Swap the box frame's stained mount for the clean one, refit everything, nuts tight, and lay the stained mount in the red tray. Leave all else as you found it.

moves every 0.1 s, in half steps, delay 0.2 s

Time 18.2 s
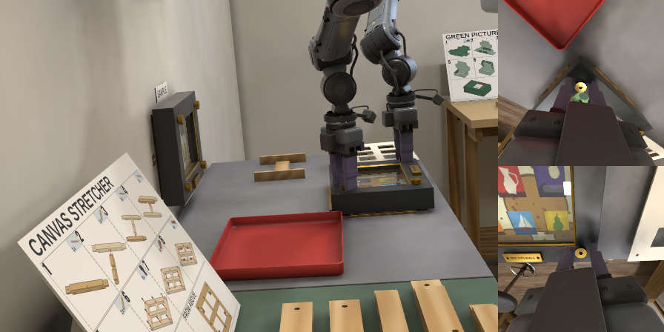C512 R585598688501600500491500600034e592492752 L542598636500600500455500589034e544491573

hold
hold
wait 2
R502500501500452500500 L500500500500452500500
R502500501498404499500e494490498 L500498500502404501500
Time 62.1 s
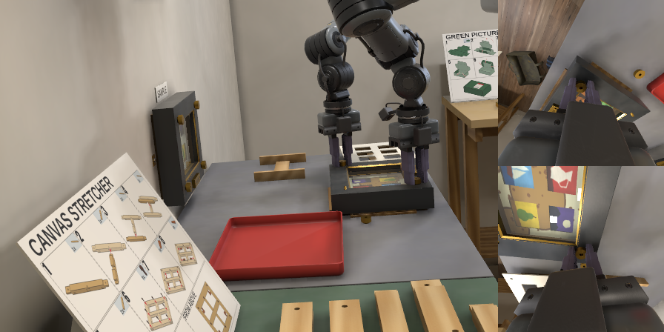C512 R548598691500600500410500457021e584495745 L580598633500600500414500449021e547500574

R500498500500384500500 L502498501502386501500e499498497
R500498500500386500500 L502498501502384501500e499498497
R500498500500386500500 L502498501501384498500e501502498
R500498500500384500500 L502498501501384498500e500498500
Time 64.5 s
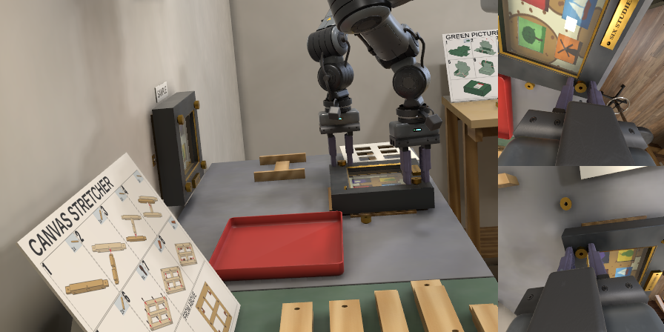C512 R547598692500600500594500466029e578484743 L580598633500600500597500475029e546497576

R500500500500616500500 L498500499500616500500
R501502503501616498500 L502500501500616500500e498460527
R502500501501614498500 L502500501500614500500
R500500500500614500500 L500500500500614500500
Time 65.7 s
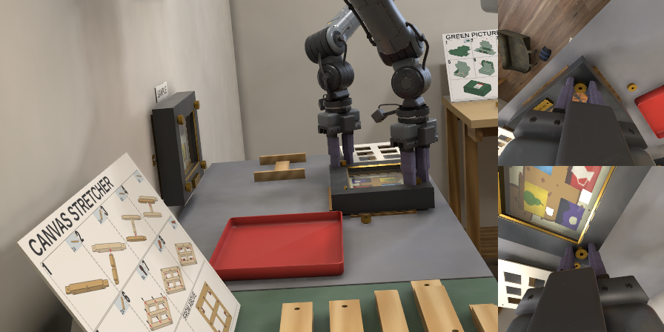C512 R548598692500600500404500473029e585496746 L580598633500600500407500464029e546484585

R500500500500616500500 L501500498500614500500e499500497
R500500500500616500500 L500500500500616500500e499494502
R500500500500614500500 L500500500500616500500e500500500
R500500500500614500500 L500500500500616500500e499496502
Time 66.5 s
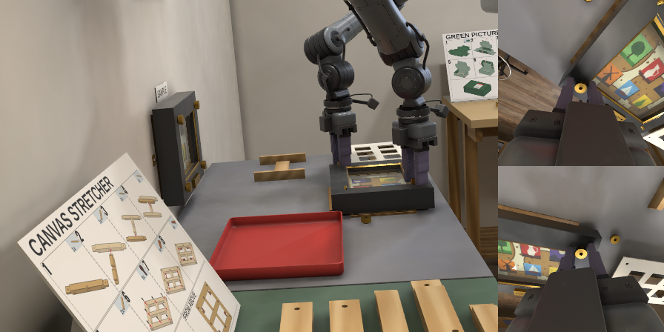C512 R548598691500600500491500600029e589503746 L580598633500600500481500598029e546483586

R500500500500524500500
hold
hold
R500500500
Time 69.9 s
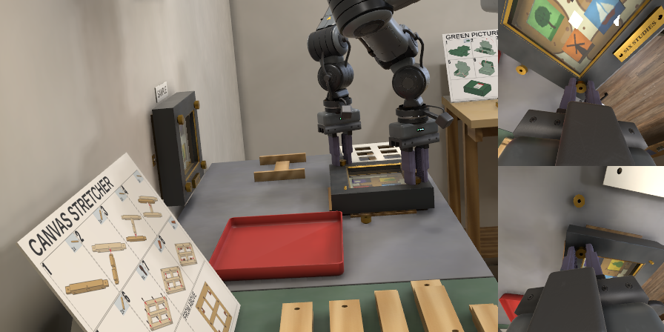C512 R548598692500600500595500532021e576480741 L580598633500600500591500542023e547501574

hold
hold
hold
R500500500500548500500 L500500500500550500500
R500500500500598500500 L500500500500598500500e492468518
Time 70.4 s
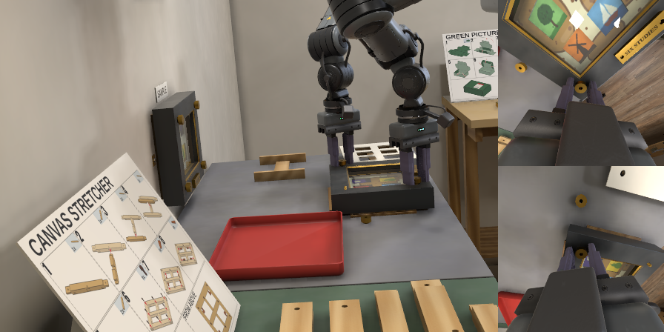C512 R548598691500600500594500533029e576480741 L580598633500600500591500542029e547501574

R500500500500614500500 L500498500500614500500
R499500502500614500500 L502498501500614500500
R500500500500616500500e512516508 L500500500500616500500e497464524
R500500500500616500500 L500500500500616500500
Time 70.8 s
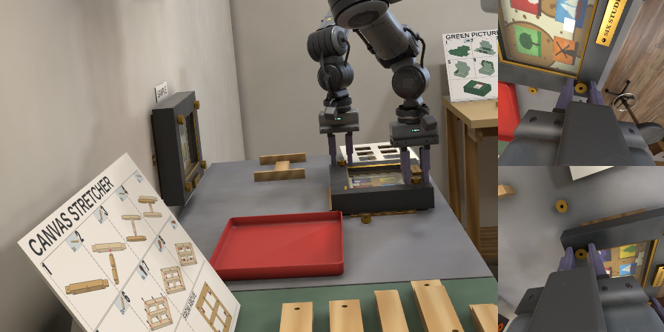C512 R548597691500600500594500466029e579485743 L580598633500600500597500475029e546494578

R500500500500614500500 L500500500500616500500e498462525
R500502500500614500500 L502500501500614500500
R500500500500616500500 L500500500500614500500
R500500500500616500500e509514505 L500500500500616500500e501482511
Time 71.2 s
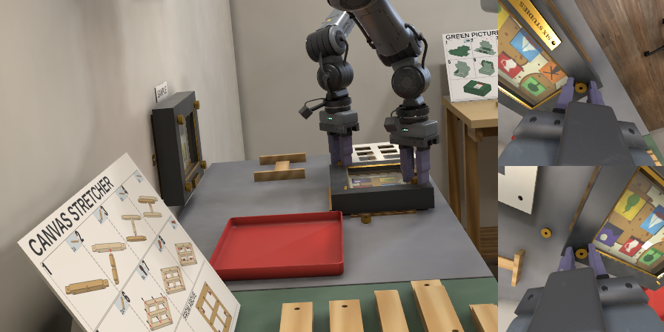C512 R548598692500600500534500406029e581489745 L580598633500600500543500410029e545486583

R500500500500614500500 L500500500500616500500e499500497
R501500498500616500500 L500500500500614500500e500500500
R503500499500616500500 L498500499500614500500e499500497
R500500500500614500500 L500500500500616500500e500500500
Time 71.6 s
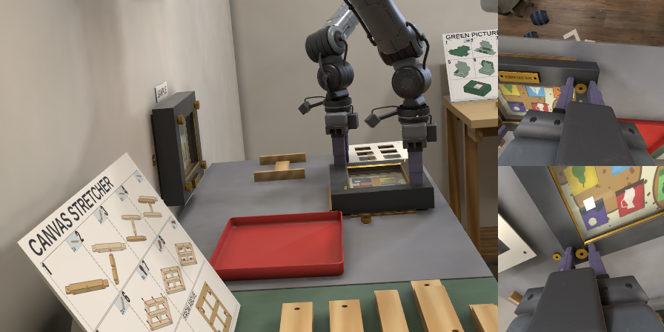C512 R547598692500600499449500414029e583493746 L580598633500600500458500409029e546483585

R498500499501614498500 L500500500500616500500e500498500
R500500500501616498500 L500500500500616500500e499504496
R500500500500616500500 L500500500500616500500e500500500
R501500503500616500500 L500500500500614500500e499500497
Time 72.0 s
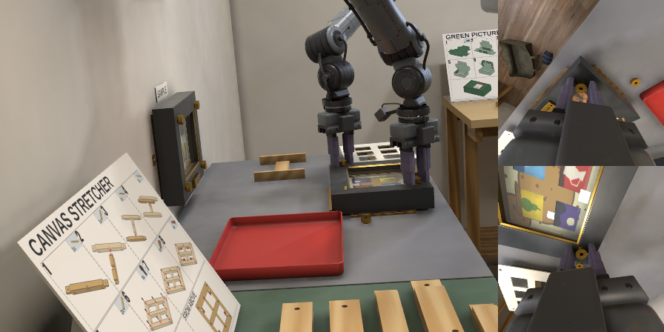C512 R548597691500600500401500483029e585496746 L580598633500600500403500474029e546484585

R499500502500616500500 L499500502500614500500e499500497
R498500499500614500500 L500500500500616500500e501500503
R501500498500614500500 L500500500500616500500e500500500
R500500500500616500500 L500500500500616500500e501494504
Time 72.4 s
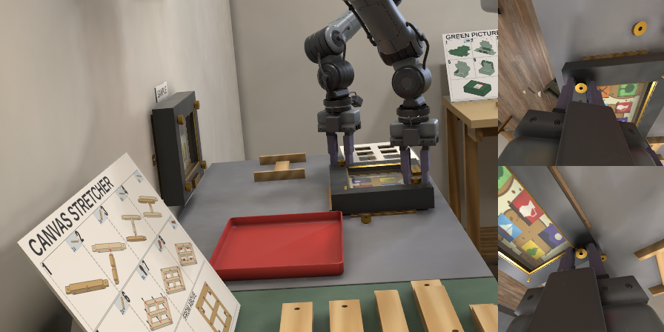C512 R548598692500600500432500573029e587500746 L580598633500600500425500566029e546484585

R500500500501616498500 L500500500500616500500
R500500500500608500471 L500500500500608500471
R500500500500566500500 L500500500500566500500
R502500501500522500500 L500500500500522500500
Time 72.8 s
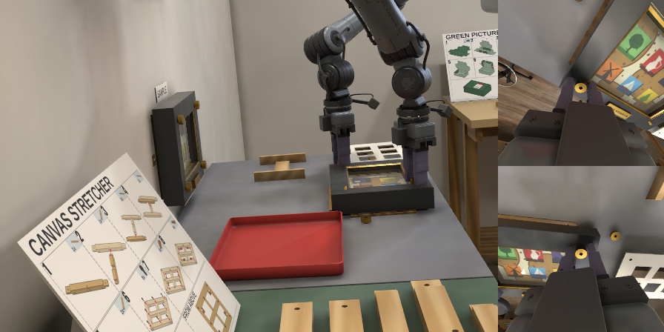C512 R547597692500600500501500600029e589503746 L580598633500600500491500600029e546479588

hold
R500500500
hold
R500500500500500500500
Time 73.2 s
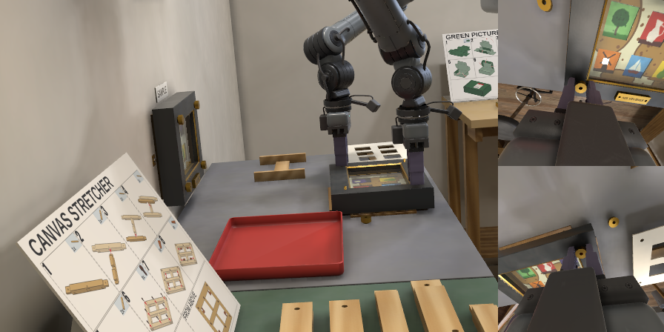C512 R548597691500600500520500598021e589504746 L580598633500600500511500599021e546478589

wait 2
R500500500500452500500 L502500501500452500500
R500500500500402500500e490484499 L502500501500404500500
R500500500500386500500 L502500501501386498500
R500500500500386500500 L502500501501384498500
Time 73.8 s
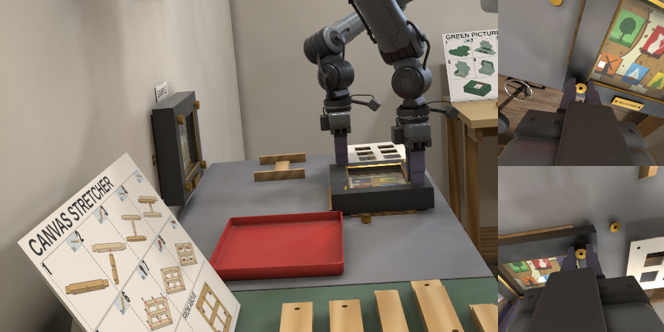C512 R548597692500600500485500599021e589502746 L580598633499600500476500597021e546482586

R500500500500384500500 L500500500500384500500
R500500500500384500500e488482498 L500500500500384500500
R500500500500384500500 L500498500500384500500
R500500500500384500500 L500498500500384500500
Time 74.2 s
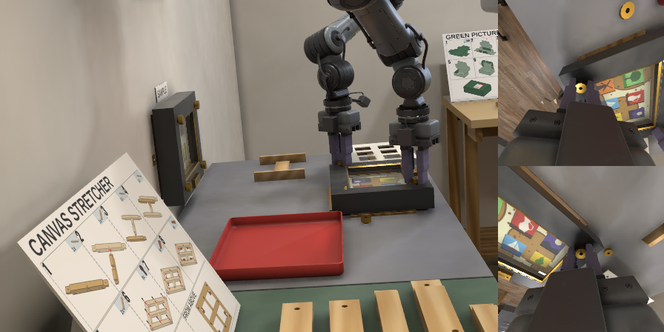C512 R548597692500600500414500552021e587499746 L580598633500600500410500543021e545491580

R500500500500384500500 L500498500502384501500
R500500500500386500500e490484497 L500498500502384501500
R501500498500386500500 L500498500501384498500e505524483
R501500498500384500500 L500498500500386500500e501504498
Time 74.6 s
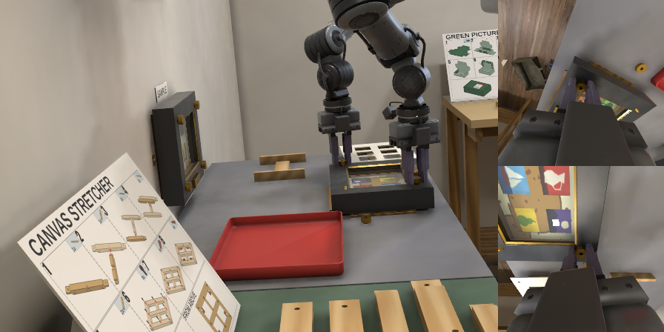C512 R547597692500600500405500468021e585496746 L580598633499600500409500458021e546499575

R501500498500384500500 L500498500500386500500e500500500
R500500500500384500500 L500498500500384500500e498496499
R502500501500384500500 L500498500500384500500e501502498
R502500501500384500500 L500498500500384500500e498496499
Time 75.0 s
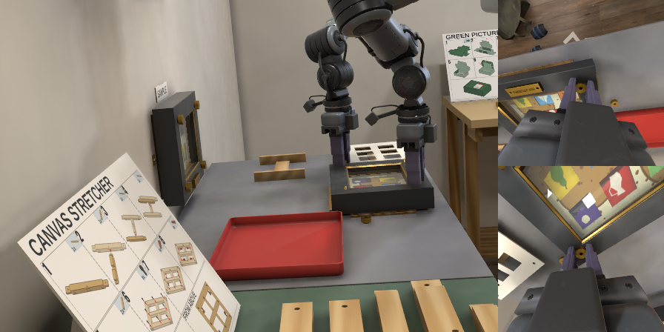C512 R547597692500600500465500406021e583492745 L580598633500600500474500403021e547500574

R502500501500384500500 L500498500500384500500e500500500
R502500501500386500500 L500498500500386500500e498496499
R502500501500386500500 L500498500500386500500e501502498
R502500501500384500500 L500498500500384500500e499496502
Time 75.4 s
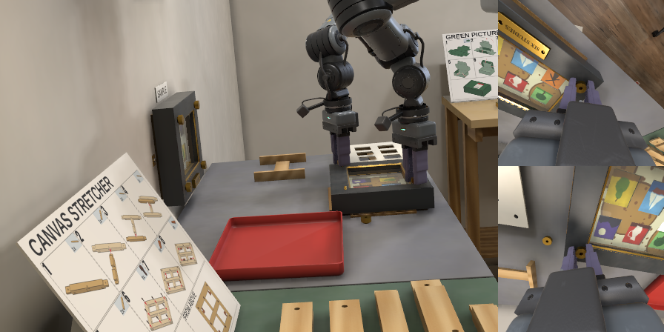C512 R547597691500600500549500413021e580488744 L580598633500600500557500418021e547500574

R502500501500384500500 L500498500500384500500e501502498
R502500501500384500500 L500498500500384500500e499496502
R502500501500384500500 L500498500500384500500e500500500
R500500500500392500510 L500498500500392500510e499494504
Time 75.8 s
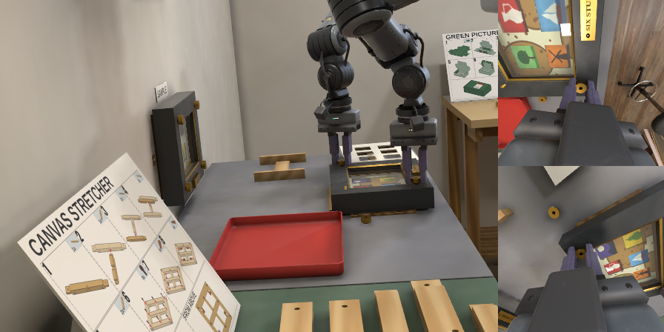C512 R548597691500600500598500482021e578484743 L580598633500600500600500492021e547500574

R500500500500434500508 L500498500500434500508
R500500500500478500500 L500498500500478500500
L502500501500496500500
hold
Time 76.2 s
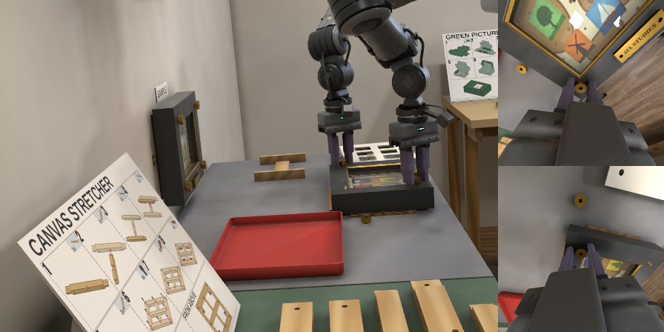C512 R548597691500600500594500533031e576481741 L580597633500600500591500542031e547499574

L500500500
hold
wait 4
R500500500500548500500 L500500500500548500500e495480509
R500500500500596500500 L500500500500598500500
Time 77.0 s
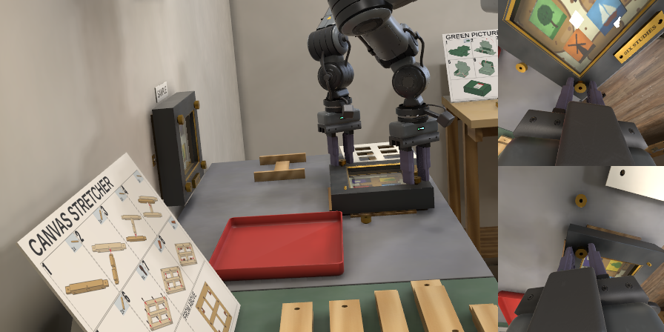C512 R548597691500600500594500533029e576481741 L580597633500600500591500542029e547499574

R499500502500614500500 L500500500500614500500
R499500502500616500500e510516507 L500500500500614500500e493460521
R502500501500616500500 L500500500500616500500
R500500500500616500500 L500500500500616500500
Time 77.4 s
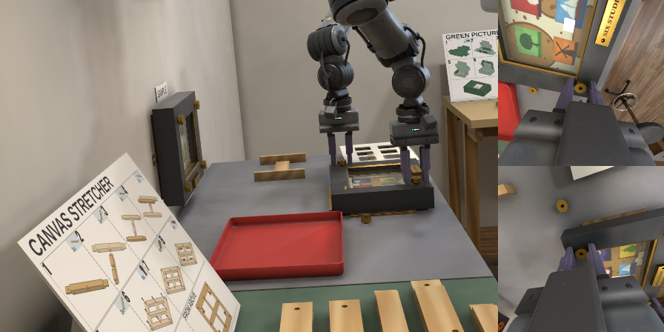C512 R548597692500600500594500466029e579485743 L580597633500600500597500476029e545492579

R500500500500614500500 L502500501500616500500e498460525
R500500500500614500500 L500498500500614500500
R500500500500616500500 L500498500500614500500e501484511
R500500500500616500500 L500500500500616500500e499494502
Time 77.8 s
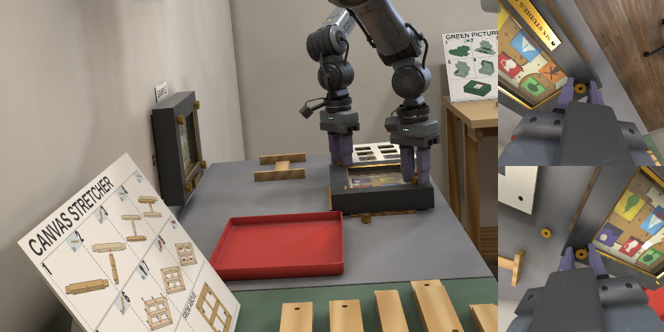C512 R548597691500600500534500406029e581489745 L580597633500600500543500410029e545484585

R501500498500616500500 L500500500500616500500e500500500
R500500500500614500500 L500500500500616500500e499500497
R500500500500614500500 L500500500500614500500e499494502
R500500500500616500500 L500500500500614500500e499500497
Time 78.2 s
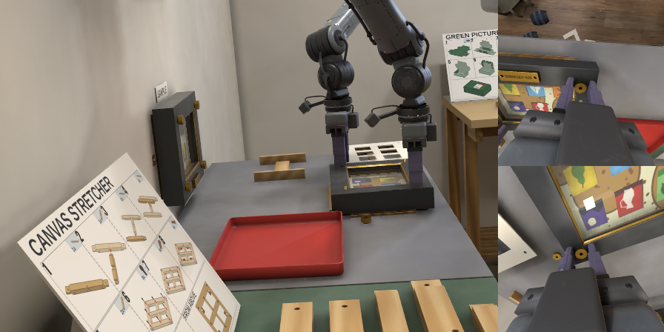C512 R548597692500600500449500414029e584493746 L580597633500600500458500409029e545483585

R500500500500616500500 L500500500500616500500e499506496
R500500500500614500500 L500500500500616500500e499500497
R500500500500616500500 L500500500500616500500e499500497
R498500499500616500500 L500500500500616500500e501498503
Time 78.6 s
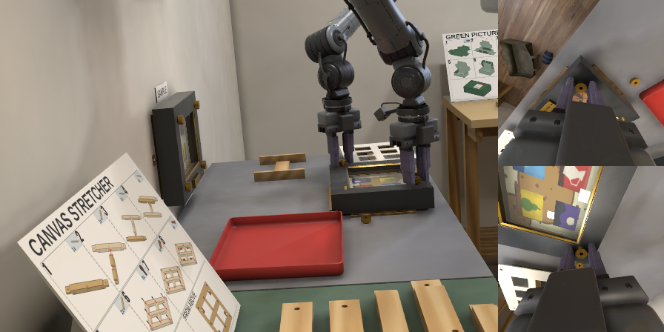C512 R548597692500600500401500483029e586497746 L580597633500600500403500474029e545483585

R500502500500616500500 L500500500500616500500e501504498
R500500500500614500500 L499500502500614500500e500500500
R502500501500614500500 L500500500500614500500e501500503
R500500500500616500500 L500500500500616500500e500500500
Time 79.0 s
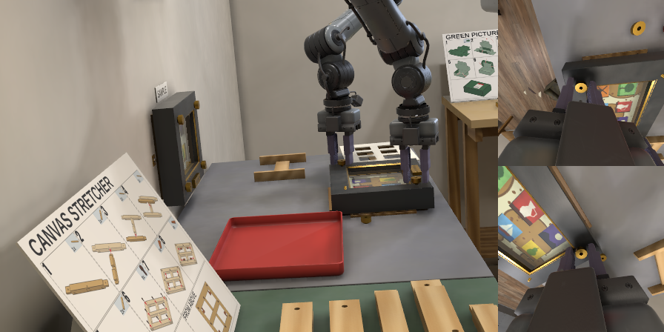C512 R548597691500600500432500573029e587500746 L580597633500600500425500566029e546483585

R498500499498616499500 L500500500500616500500e499494502
R500500500498606499471 L500500500500606500471
R500500500500566500500 L500500500500566500500
R500500500500524500500 L500500500500524500500
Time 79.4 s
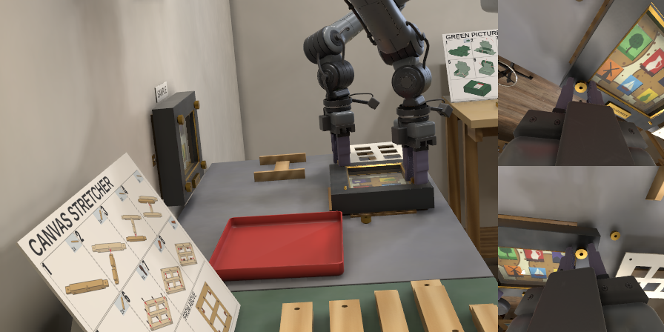C512 R547597692500600500501500600029e589503746 L580597633500600500491500600029e546481586

hold
L500500500
hold
hold
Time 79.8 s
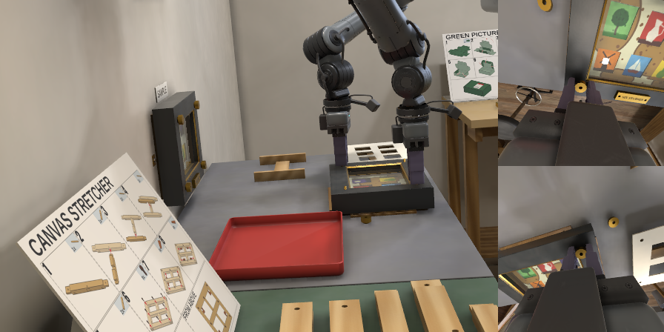C512 R548597692500600500521500598021e590504746 L580597633500600500511500599021e546480587

hold
R500500500500452500500e492488499 L500500500500452500500
R500500500500402500500 L500500500500402500500
R500500500500386500500 L500500500500386500500
R500500500500386500500 L500500500500386500500
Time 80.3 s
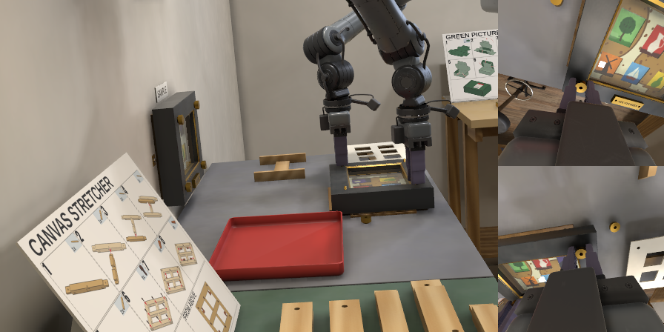C512 R548597692500600500484500599021e588502746 L580597633500600500475500597021e545484584

R500500500500384500500 L500500500501384498500
R500500500500384500500e491482501 L500500500500384500500
R500500500500384500500 L500500500500384500500
R500500500500384500500 L500500500500384500500
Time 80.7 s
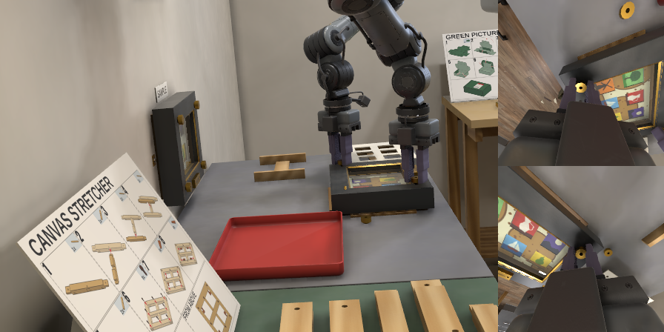C512 R548597691500600500414500552021e587499746 L580597633500600500410500543021e545492579

R500500500500386500500e492482499 L500500500500386500500
R500500500500386500500 L500500500502386501500e505524485
R500500500500384500500 L500500500500384500500e501506496
R500500500500384500500 L502500501500384500500e500502500
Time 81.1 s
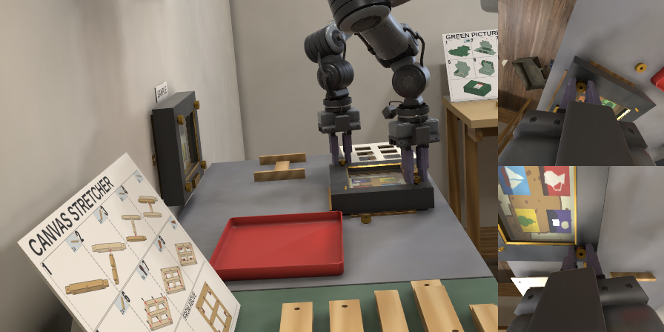C512 R548597691500600500405500468021e585495746 L580597633500600500409500458021e547499574

R500500500500384500500 L502500501500386500500e499498502
R500500500500386500500 L502500501500386500500e499500497
R500500500500386500500 L502500501500384500500e499498502
R500500500500384500500 L502500501500384500500e499500497
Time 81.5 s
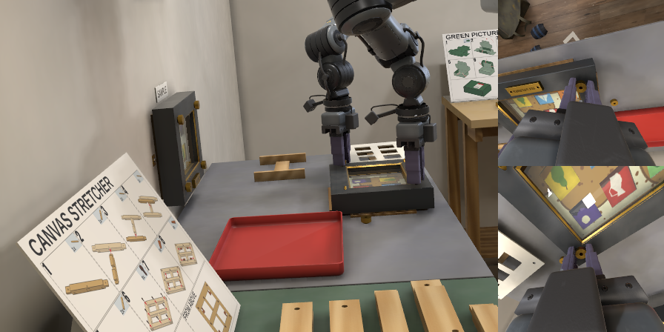C512 R548597692500600500464500407021e583492745 L580597633500600500474500404021e547499574

R500498500500384500500 L502500501500384500500e499498502
R500498500500384500500 L502500501500384500500e499500497
R500498500500384500500 L502500501502384501500e500498500
R500498500500384500500 L502500501500386500500e501502498
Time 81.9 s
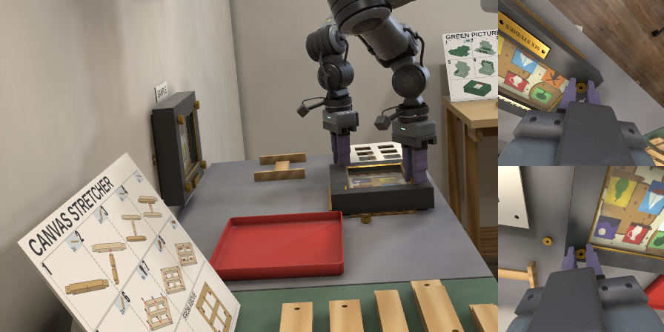C512 R548597692500600500549500413021e580488744 L580597633500600500558500418021e547499574

R500498500500384500500 L502500501500386500500e500500500
R500498500500386500500 L502500501500384500500e499500497
R500500500500386500500 L499500502500384500500e498498499
R502500501500392500500 L499498502500392500500
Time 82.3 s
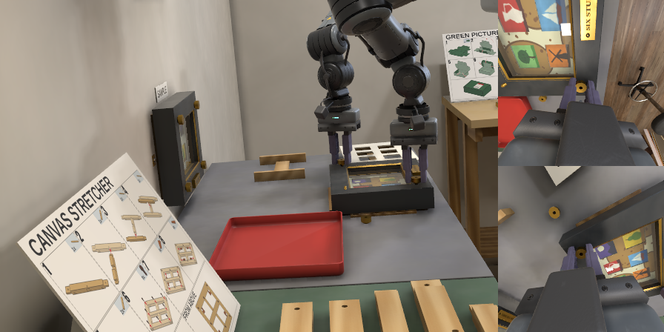C512 R547597692500600500600500492021e578483743 L580597633500600500600500503021e547499574

R502498501500432500500 L500496500500434500500
R500494500 L500496500502476501500e499496497
R500494500 L500494500
R500494500 L500494500e496482507
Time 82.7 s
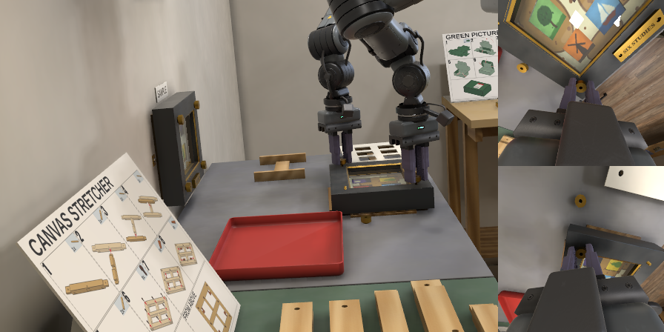C512 R548596691500600500594500533021e577481742 L580597633500600500591500542021e547500574

L500496500
hold
hold
hold
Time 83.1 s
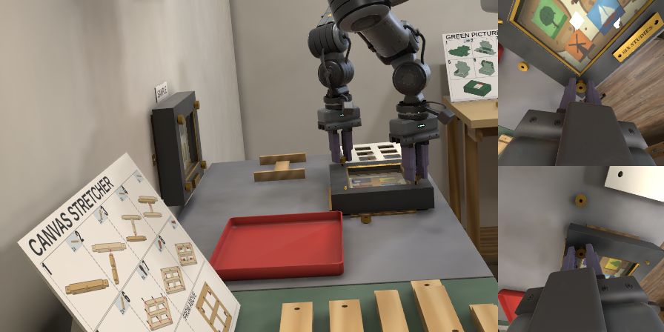C512 R548596691500600500595500533021e577480742 L580596633500600500591500542021e546498574

hold
R497488503501508498500 L501490498500510500500
R492480506501520498500 L500480494500522500500
R484482512500546500500 L497480484500548500500
R476490516500574500500 L498488474498576499500
R471496520500592500500e506506506 L496496467498596499500e490466486
